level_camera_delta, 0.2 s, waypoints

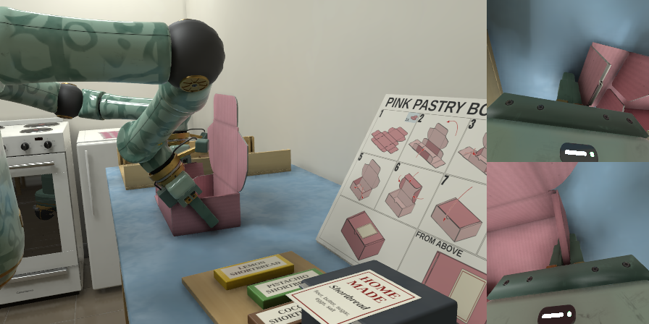R -79 292 865, 56 81 17, 32 -1 -95, 9. L -178 304 1152, 3 99 -11, 31 -11 -94, 0. Base. Camera 317, -1 20 98, 100 4 0

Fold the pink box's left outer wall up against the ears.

R501510499500500497496 L503502493507500503500 B500500500
